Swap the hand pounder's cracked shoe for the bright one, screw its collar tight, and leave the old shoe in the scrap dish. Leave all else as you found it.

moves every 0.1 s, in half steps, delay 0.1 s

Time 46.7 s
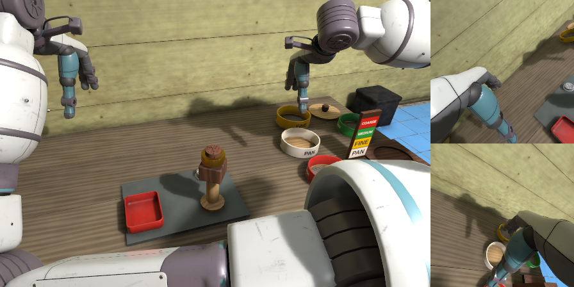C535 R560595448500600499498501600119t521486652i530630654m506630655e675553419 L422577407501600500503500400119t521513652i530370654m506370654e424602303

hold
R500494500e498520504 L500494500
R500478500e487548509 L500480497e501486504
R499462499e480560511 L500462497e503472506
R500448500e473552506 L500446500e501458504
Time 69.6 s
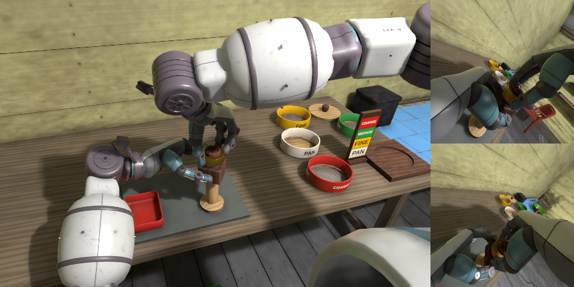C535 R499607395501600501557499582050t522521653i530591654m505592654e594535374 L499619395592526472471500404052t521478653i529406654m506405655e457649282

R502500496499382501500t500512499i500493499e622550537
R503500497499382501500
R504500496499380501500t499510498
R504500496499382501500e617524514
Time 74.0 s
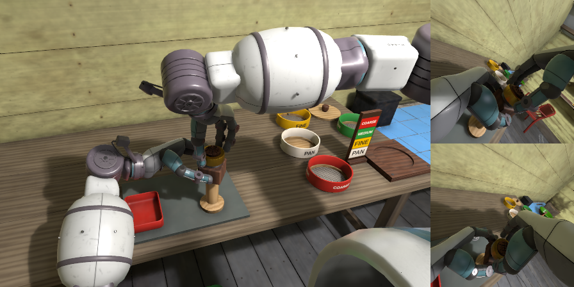C535 R500607395498600499565502576064t521516653i530600655m506600655e599544377 L499619395592526471470500405052t521478653i529406654m506405655e456649282

R501496501500588497500t500505500i500495500m500495500e424440459 Le501502499
R501498499500560497500i500495500m500495500e452464471
R500496500500530497500t500504500i500495500m500495500
R501500501499510499500t500502500i500499500m500499500
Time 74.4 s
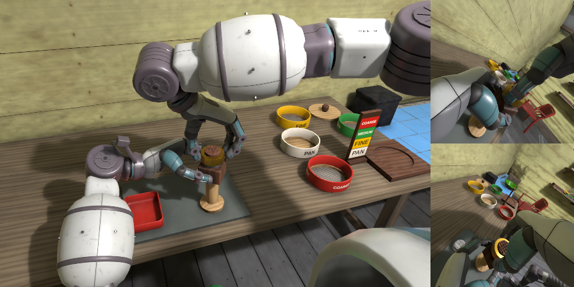C535 R500607395500600501595500531056t521519653i529595655m506595655e584535370 L499619395592526471470500405052t521478653i529406654m506405655e457649282

Rt501510498i500494499m500498499
Rt502522496i500488498m500495498
R500500500t503532493i500482496m500491497
R500500500500482500500t503529494m500492498
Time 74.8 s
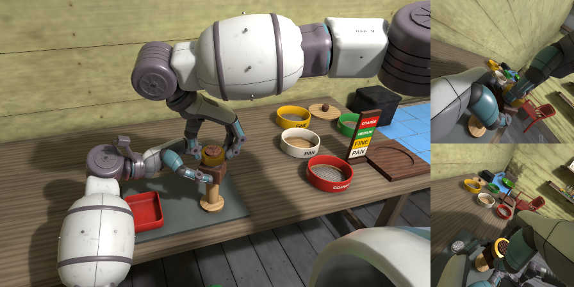C535 R500607395500600500595500530051t521522653i530593654m506593654e583535370 L499619395592526471470500405052t521478653i529406654m506405655e456649282

R500500500500458500500i500482496m500490498
R500498500500426500500t502526495i500484497m501492499e549490520
R500500500500402500500t501523496i500486498m501493499e574506532
R499500499500386500500t501521496i499488498m501494499e595508538
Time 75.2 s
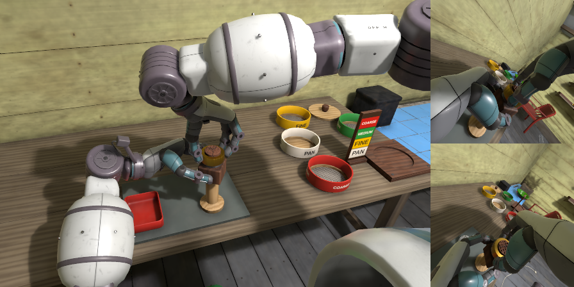C535 R500607395500600500580500561049t522522653i530592654m506592654e587533372 L499619395592526471470500404052t521478653i529406654m506405655e456649282

R500500497500382500500t500517497i499490498m500495499e609524541
R502500496500380500500t500515498i499492499m500496499e620552541
R503500497501380501500t500513498i500493499 L500500500
R503500497500380503500t500512498m501497499
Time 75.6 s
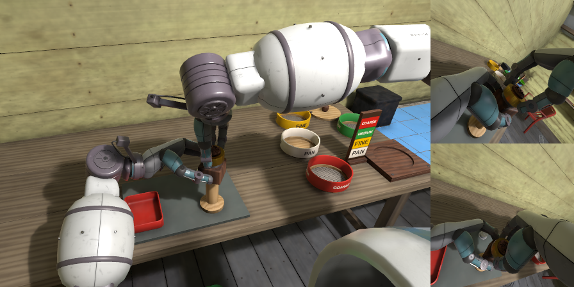C535 R499607395501600500511500599050t522522653i530593654m505592654e607538379 L499619395592526472471500404052t521478653i529406654m506405655e457649281

R503498497499382501500t499511498
R503500497499386501500e609526511
R503500497499390501500t499513498i499491499m500496499e592508505
R504500499500402503500t499515498i499490498m500495499e568466497
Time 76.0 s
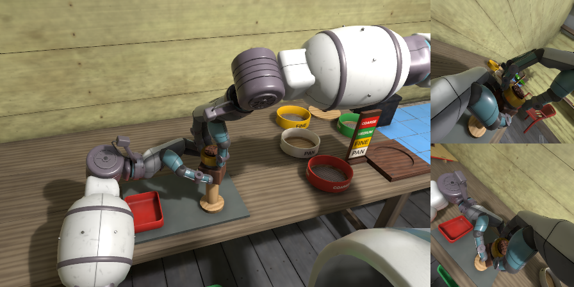C535 R499607394502600500437501578051t522522653i530593654m506593654e629544383 L499619395592526472471500404052t521478653i529406654m505406655e456649281

R504500499497416503500t500516498i500489498m500494499e544454495
R503498500499426501500i500489498e527468497
R503500500499430501500t499516498
R504500502499430501500t499515498e511548506
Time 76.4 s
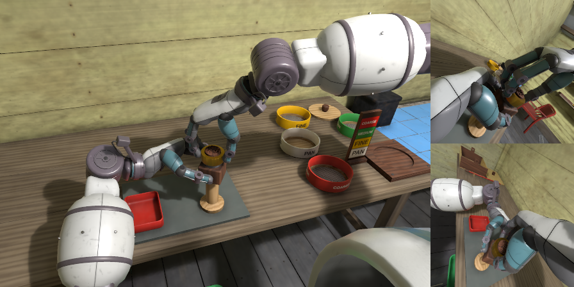C535 R500607394501600501405500531050t522523653i530593654m506593654e638537382 L499619395592526472471500404052t521478653i529406654m505406655e457649281

R504500502497430500500t499513498i499491499m500495499
R504500502497430500500t499512498i499492499
R501500501497424500500t499511498i499493499m501496499e469572504
R503500503499418499500t499510499i500492499
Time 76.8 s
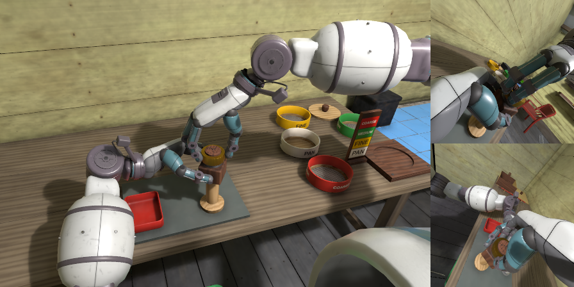C535 R501607394500600500401500484050t521523653i530594655m505593654e638548383 L499619395592526471470500404052t521478653i529406654m505405655e456649281

R503500503499412499500t499509499
R503500503500402497500t499510499i500491499m500495499e404538494
R503500503500396497500t500508499i500493499m500496499e390516487
R501500501500406497500t500503500i500497500m500498500e396480485
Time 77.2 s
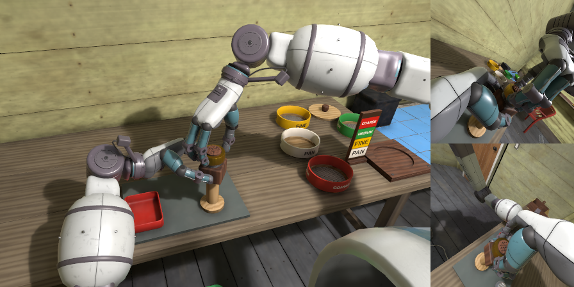C535 R501606394500600500430500429051t521523653i530594655m506594654e625560383 L499619395592526471470500404052t521478653i529406654m505406655e456649282

R500500500499430499500t501500500i500501500m501500500e414470487
R501498501500478497500t500499500m500501500
R500500500501526499500i500501500m500501500
R503500500501570499500t500499500i500501500m500501500
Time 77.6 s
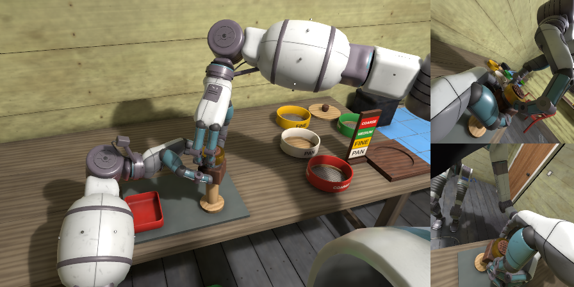C535 R501606394500600500458500409054t521521654i530595655m506595655e610556381 L499619395592526471470500404052t521478653i529406654m506405655e457649281

R501500499500596500500t500497500i500503500m500502500
R500498497500602503500t500494500i500506500m500506500
R497498497501596504500t500496500i499506500e595458505
R497498497501588504500i499503500
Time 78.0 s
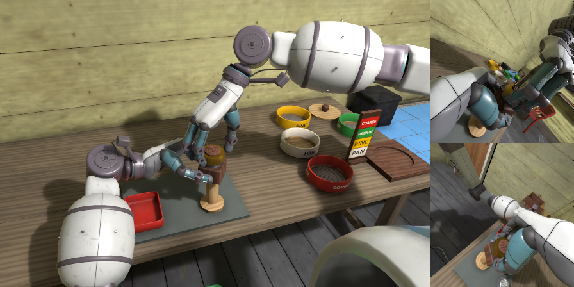C535 R501607394502600500413502450062t521517654i530599655m506599655e627555383 L499619395592526471470500404052t521478653i529406654m506406655e457649281

R497498497498580504500i500499500m500500499e553422495 Lt502468492i500521496m501513496
R497498497498572504500m500499500
R499498499501568504500
R497498497503566503500m500499500
